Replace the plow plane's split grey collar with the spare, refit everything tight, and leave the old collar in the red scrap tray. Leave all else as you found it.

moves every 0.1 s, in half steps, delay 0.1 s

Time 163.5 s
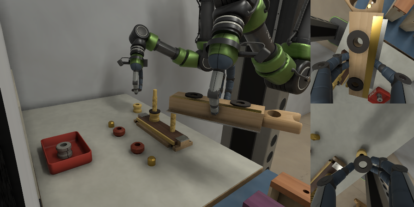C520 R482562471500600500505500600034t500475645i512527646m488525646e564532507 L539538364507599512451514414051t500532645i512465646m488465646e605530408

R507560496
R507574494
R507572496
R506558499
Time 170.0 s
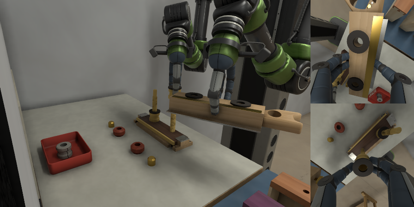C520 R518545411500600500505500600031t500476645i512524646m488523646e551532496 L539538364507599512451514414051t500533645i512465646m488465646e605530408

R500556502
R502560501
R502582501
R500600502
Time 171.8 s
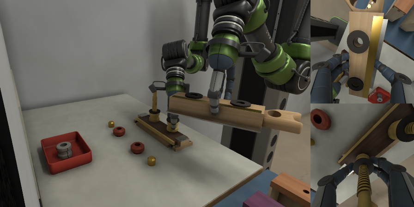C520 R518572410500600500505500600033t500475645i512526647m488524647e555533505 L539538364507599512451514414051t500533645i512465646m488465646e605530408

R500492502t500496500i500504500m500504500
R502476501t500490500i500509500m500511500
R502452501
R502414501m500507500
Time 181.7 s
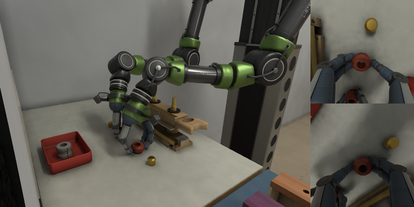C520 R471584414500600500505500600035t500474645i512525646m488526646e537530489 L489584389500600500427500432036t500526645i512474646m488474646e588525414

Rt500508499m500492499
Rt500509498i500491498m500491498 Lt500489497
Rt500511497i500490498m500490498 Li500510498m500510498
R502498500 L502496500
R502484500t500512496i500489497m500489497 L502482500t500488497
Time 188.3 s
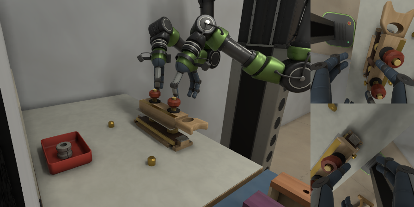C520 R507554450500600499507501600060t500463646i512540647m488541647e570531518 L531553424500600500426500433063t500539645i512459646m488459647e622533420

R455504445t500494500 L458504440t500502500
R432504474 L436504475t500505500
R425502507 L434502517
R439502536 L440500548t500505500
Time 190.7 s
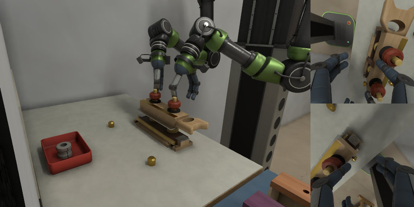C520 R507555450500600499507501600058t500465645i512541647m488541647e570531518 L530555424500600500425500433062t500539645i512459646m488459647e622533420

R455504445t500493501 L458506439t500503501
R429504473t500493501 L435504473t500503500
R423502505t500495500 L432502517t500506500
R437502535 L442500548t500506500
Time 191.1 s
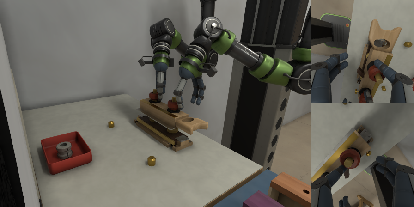C520 R506556439500600501505499600067t500456646i512541647m488541647e563532513 L529556412500600501427500432061t500538646i512459646m488459647e621533419

R470500561t500503500 L468498570
R508500572t500504500 L500498574
R546500560t500506500 L540500558t500495500
R575500537t500509500 L569500536t500493500
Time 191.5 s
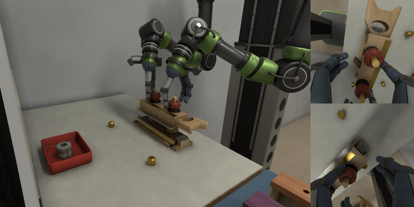C520 R497556447500600500506500600073t500451646i512541647m488541647e566532513 L521556421500600500427500432073t500549645i512459646m488459647e614532421

R589500494t500509500 L582500498t500491500
R586502456t500502500 L580500459t500490500
R546502429t500496500 L549502424t500493500
R501504421t500494500 L501504413
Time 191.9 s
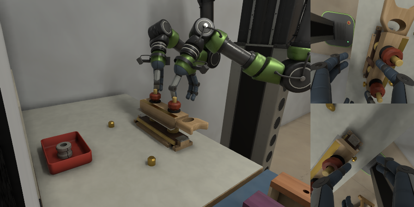C520 R507556450500600499507501600058t500466645i512541647m488541647e571530519 L530556424500600500425500433062t500538645i512459646m488459647e622533420

R453504427t500492500 L450506424t500503500
R423504439t500492501 L422504445t500504500
R430502460t500494501 L431502470t500506500
R458500482 Lt500505500
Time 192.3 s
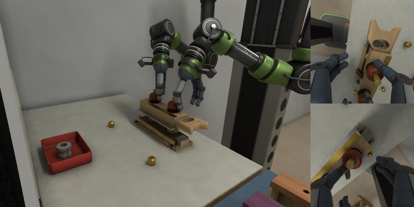C520 R505557437500600501505499600066t500458645i512541647m488541647e562532512 L528557411500600501427500432061t500538645i512459646m488459647e620533419

Rt500501500
L504496501t500501500
R506496499t500502500
hold
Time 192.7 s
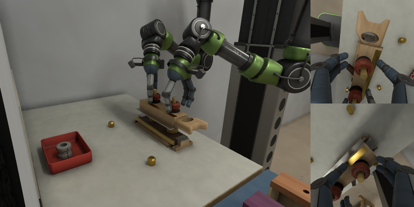C520 R499557435500600500505500600067t500457646i512541647m488541647e558533508 L522557410500600500427500432066t500542645i512459646m488459647e615532419

hold
hold
R498500499 L498502500
hold
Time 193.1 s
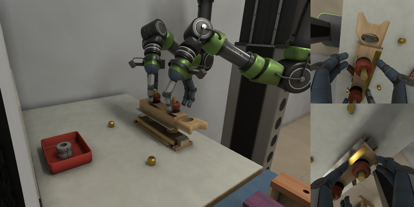C520 R499557435500600500505500600066t500458646i512541647m488541647e558533508 L522557409500600500427500432066t500542645i512459646m488459647e615532419

hold
R502500500
hold
hold
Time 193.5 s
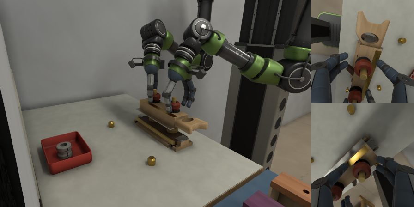C520 R499557435500600500505500600066t500458646i512541647m488541647e558533508 L522557409500600500427500432066t500542645i512459646m488459647e615532419

hold
R490498534 L495498536
R483498564 L491498570
R493498586 L497500587
R516500589 L512500581
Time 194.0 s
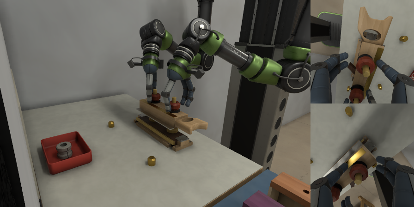C520 R497557438500600500505500600066t500458646i512541647m488541647e559533509 L521557413500600500427500432066t500542645i512459646m488459647e614532420

R546500567 L542502560
R572502540 L569500534t500494500
R585500495t500504499 L580500496t500493500
R583502452 L577500456t500492500
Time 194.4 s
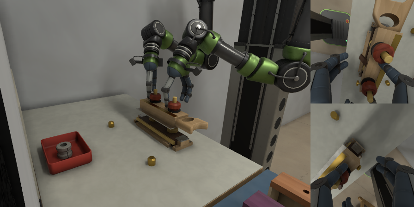C520 R501557451500600499508501600061t500462645i512541647m488541647e570531517 L524557425500600500426500433069t500545645i512459646m488459647e619533420

R551502415 L549502415
R509504397t500491501 L507504397
R456504414t500489501 L452504415t500504500
R427504448t500492501 L420504446t500504500
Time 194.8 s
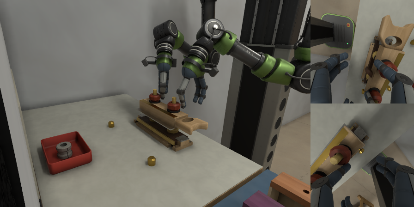C520 R510557442499600500506500600062t500462645i512541647m488541647e566531517 L533557416499600500426500432061t500537645i512459646m488459647e625533419

R472502488t500499500 L444500475t500503500
R533498516t500502500 L491498496
R538496538 L516496531t500502500
R499494544 L509496560
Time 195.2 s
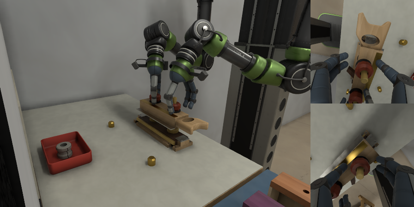C520 R503558436501600500505500600067t500456646i512541647m488541647e561532511 L523558409501600501427501432065t500541645i512459646m488459647e617533419

R445498520 L469498564
R423500489 L436500547
R456502464t500507500 L441502503t500491500
R511500454t500506500 L473500457t500491500
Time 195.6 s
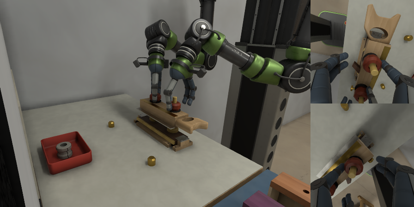C520 R501557439500600500505500600070t500454646i512541647m488541647e561532510 L522557416500600500427500432073t500549645i512459646m488459647e614532420

R564498477t500502500 L528498441t500496500
R583496512t500499500 L569496456t500500501
R545498540t500499500 L563498503t500501500
R488500549 L526498547t500501500
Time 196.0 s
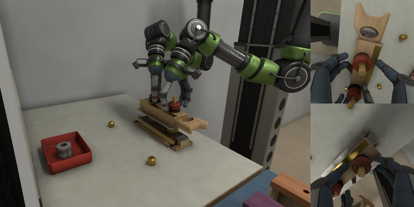C520 R505558435500600500505500600065t500459646i512541647m488541647e561532512 L521558411500600500427501432065t500541645i512459646m488459647e615532420

R436500524 L471500563
R418502494 L434502550
R454502466t500505500 L439502505t500493500
R513500453t500505500 L473500459t500492500
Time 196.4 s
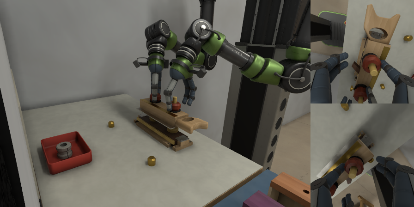C520 R499558438500600500505500600068t500456646i512541647m488541647e559533509 L520558417500600500427500432070t500546645i512459646m488459647e611532421

R566498477t500502500 L530498441t500497500
R585496509t500501500 L571496455
R545498540t500499500 L565498502t500501500
R486498549 L524498547
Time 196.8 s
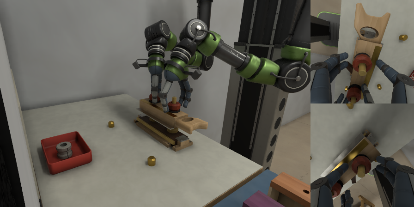C520 R506558436500600500505500600065t500458646i512541647m488541647e563532514 L523558410500600500427500432065t500541645i512459646m488459647e618533419

R435500527 L469500564
R418502494 L434500550
R456502466t500506500 L442500507t500493500
R513500453t500506500 L473500459t500492500
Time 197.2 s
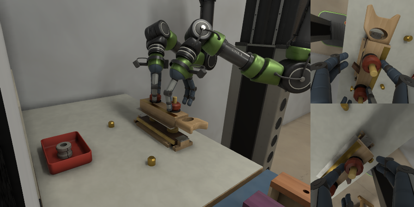C520 R501558439500600500505500600070t500454646i512541647m488541647e561532511 L521558416500600500427500431072t500548645i512459646m488459647e614532420

R566496477t500502500 L530498441t500497500
R585494509 L569496456t500499500
R545496540t500499500 L563498503t500501500
R486498549 L524498547
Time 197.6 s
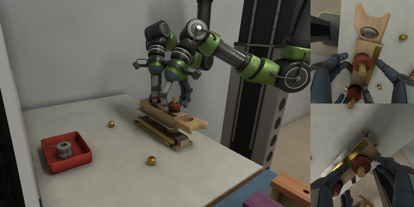C520 R506558436500600500505500600065t500459646i512541647m488541647e563532514 L523558410500600500427500432065t500541645i512459646m488459647e618533419

R434500525 L471500563
R418502494 L436500549
R454502466t500506500 L441502505t500492500
R508500450500496500500t500504500 L467500461500496500500t500491500
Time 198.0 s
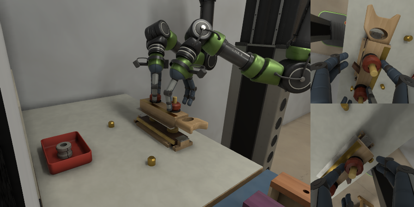C520 R499558438500600500505500600067t500456646i512541647m488541647e559533509 L520558417500600500427500432070t500546645i512459646m488459647e612532421

R537496458498476500500t500501500 L495498448500474500500t500497500
R534494473498452500500 L509494463500450502500
R520496489498436500500 L508496483500432502500t500501500
R506498499500432500500 L503496495498428500500
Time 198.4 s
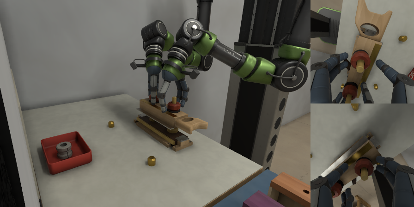C520 R502558433500600500490500600065t500458646i512541647m488541647e557533507 L518558411500600501439501421065t500541645i512459646m488459647e609531420

R500500502500444500500 L500498502498438500500
R499498502500458500500 L500498502498454500500
R500498502500474500500 L503498503500472500500
L504498501
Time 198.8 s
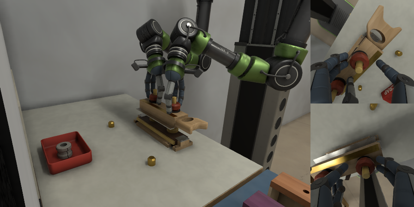C520 R502558433500600500463500593065t500458646i512541647m488541647e554533504 L517558411500600500465500406065t500542645i512459646m488459647e605531421

hold
hold
hold
hold
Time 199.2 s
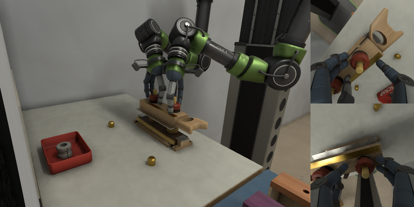C520 R502558433500600500458500591065t500458646i512541647m488541647e554533504 L518557411500600500471500404065t500542645i512459646m488459647e604531421

hold
R504498501
R507496502 L504498501
hold
L504498501
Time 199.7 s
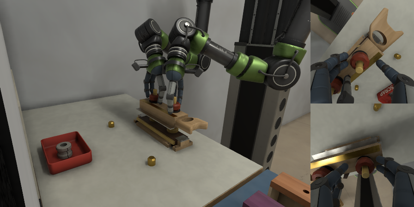C520 R503557433500600500458500591065t500458646i512541647m488541647e554533504 L518557411500600500471500404065t500542645i512459646m488459647e604531421

L504498501
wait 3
R503502503t500508500i500492500m500492500 L502502501t500491500i500508500m500508500
R503506505t500512500i500488500m500488500 L503504503t500488500i500512500m500512500
Rt500512500i500488500m500488500 Lt500488500i500512500m500512500
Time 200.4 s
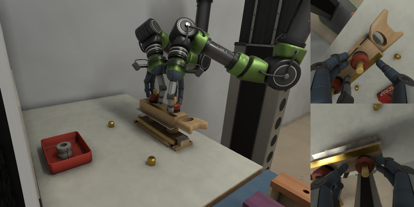C520 R503557433500600500458500591062t500460646i512539647m488539647e554533504 L518557411500600500471500404062t500540645i512461646m488461647e605531421

Rt500512500i500488500m500488500 Lt500488500i500512500m500512500
Rt500503500i500499500m500499500 Lt500498500i500501500m500501500
Rt500509497i500493498m500493498 Lt500492497i500507498m500507498
Rt500522491i500482494m500483494 L502500500t500479492i500516495m500516495
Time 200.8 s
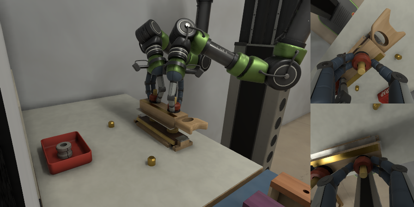C520 R503558434500600500458500591038t500473646i512528647m488528647e555533505 L518558411500600500471500404038t500527645i512472647m488472647e605531421

Rt500534482i500471489m500472489 Lt500468484i500526490m500526490
Rt500535481i500469487m500471488 Lt500468484i500527490m500526490
Rt500536480i500466486m500468487 L502498501t500466483i500531489m500529489
Lt500464481i500533487m500532488
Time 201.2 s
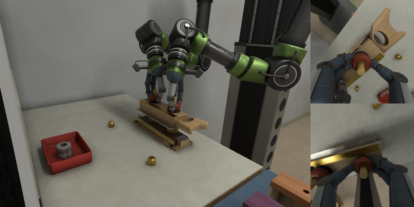C520 R503558434500600500458500591032t500477643i512527646m488525645e555533505 L518558411500600501471500404033t500524643i512473646m488475646e605531421

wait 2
R502496500498504500500 L502498501498504500500m500531487
R502496500498516500500 L502498500498516500500
R504496501498530500500 L504498499498530500500
R504496501500546500500 L506498499500546500500
R504496501500556500500 L506498500500556500500
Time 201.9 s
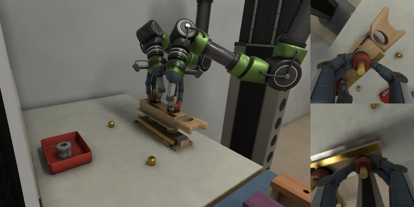C520 R503558434500600500464500593032t500477643i512526646m488525645e556533506 L518558411500600500465500406032t500524643i512474646m488475646e606531421

R502496500498562500500 L506498500498564500500
R500496500498564500500 L504498501498566500500
R498496500498562500500 L502498501498562500500
R496496501498556500500 L502498501498554500500
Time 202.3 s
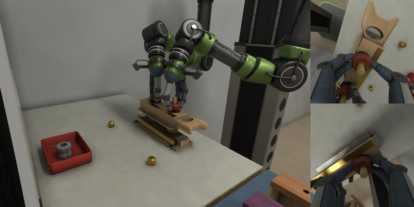C520 R503558434500600500494500600031t500477643i512526646m488524645e559533509 L518558411500600500438500422032t500524643i512474646m488475646e610532420

R494496501498540500500t500536481m500471488 L504498499498540500500
hold
Li500535486m500529488
hold
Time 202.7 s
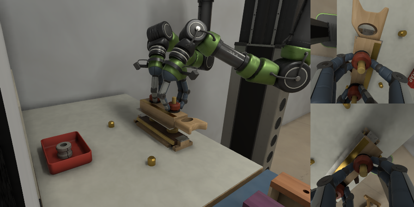C520 R503558433501600500515500599031t500477644i512526646m488523645e560532511 L517558412500600500422500437032t500524644i512473646m488477646e612532420

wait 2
R497494503t500520493i500482495m500485496 L508496498t500480493i500519495m500515495
R497490503t500499500i500499500m500499500 L508494498t500501500i500501500m500501500
Rt500499500i500501500m500501500 Lt500501500i500499500m500499500
Rt500499500i500503500m500503500 L508494498500506500500t500501500i500497500m500497500
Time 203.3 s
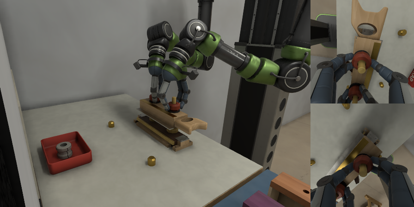C520 R503558433501600500517500599034t500474644i512526646m488524646e560532511 L517558412500600500422500438034t500526644i512473647m488477646e612532420

Rt500499500i500504500m500503500 Lt500501500i500496500m500497500
R502496501t500498500m500503500 L502494500t500502500
R502488501t500499499 L502488501t500502499m500498500
R502474501t500499499 L500474502t500501499
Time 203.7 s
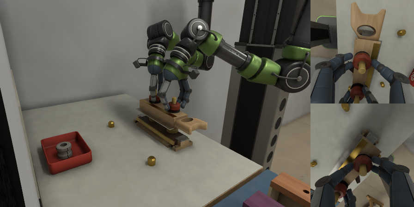C520 R503557433500600499519501598041t500471645i512530646m488528646e560532511 L518557411500600500420500440041t500529644i512469647m488472646e613532420

R502448501 L500448502t500501500i500499500m500497500
R496426499 L499426496t500502501m500497500
R470420497500498500500m500501500 L489418472500498500500
R439430495502494500500t500498501m500502500 L475428442500496500500t500502501
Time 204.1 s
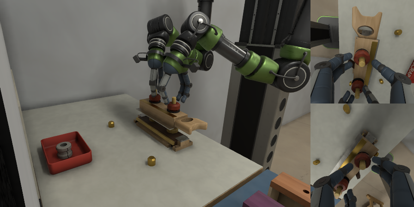C520 R502551434500600499519501598043t500470644i512531646m488529646e558533509 L518551411500600500420500440045t500531644i512468647m488470646e610532420

R403460494502490500500i500501500m500502500 L459460411500494500500m500499500
R380490491502488500500t500497501m500502500 L449492389500492500500
R368514490500488500500t500498501 L444516378500490500500
R366528491500488502500 L444530376500490500500
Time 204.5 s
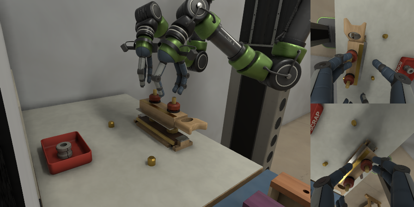C520 R490543432501600500515500599046t500468645i512531646m488531646e547532498 L512543400500600500422500438047t500533645i512468647m488468646e601530417

R372548491499488502500 L448548383498490500500
R385568494499488502500 L455568396498492500500
R412592495 L465592418498494500500
R439608497500494502500 L475608442499496502500
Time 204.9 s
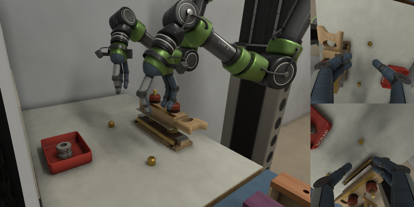C520 R469550430501600500508500600048t500467645i512532646m488531646e535530492 L503550381501600500425501433048t500533645i512468647m488468646e594527412

R467604498 L488606468
R485586500 L498588486499498502500
R498554500 L503556497
hold
